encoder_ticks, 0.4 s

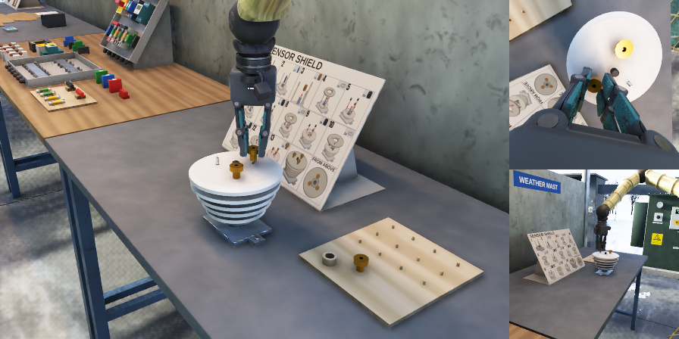R joints 127 51 28 113 -78 -53 -159, 659 -358 171, 0 0 -100, -42 91 0, 21. Torso joints 775. Camera -137 -812 555, 78 44 -43, 49 -87 0
3495,2625,2364,3336,1158,1444,242,21,775

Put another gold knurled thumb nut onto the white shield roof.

3492,2622,2362,3334,1154,1447,244,12,775
